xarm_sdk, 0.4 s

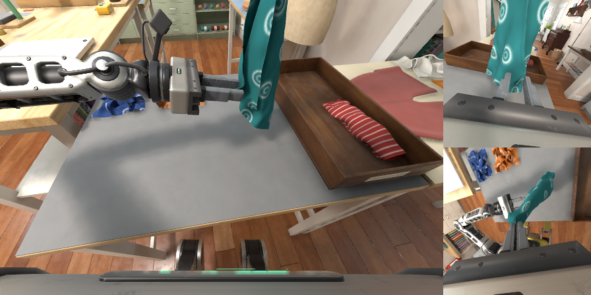R 412 -78 393, -8 41 -91, 12 -90 -41, 2. L 396 -25 172, 17 -96 -21, -98 -18 0, 27. Base. Head 0 53. Camera 114 0 352, 61 0 -80, 0 -100 0
right.set_servo_cartesian([411.6, -78.0, 393.3, -155.5, 1.1, 8.3])
right.set_gripper_position(18)
left.set_servo_cartesian([396.4, -24.9, 171.5, -179.0, -77.7, -80.8])
left.set_gripper_position(208)
base.move(0.0, 0.0, 0.0)
head.move(0.1, 52.7)

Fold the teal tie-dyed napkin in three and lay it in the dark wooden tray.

right.set_servo_cartesian([411.6, -78.0, 393.4, -155.5, 1.1, 8.3])
right.set_gripper_position(40)
left.set_servo_cartesian([395.6, -27.1, 171.5, -179.4, -78.2, -81.0])
left.set_gripper_position(0)
base.move(0.0, 0.1, 0.0)
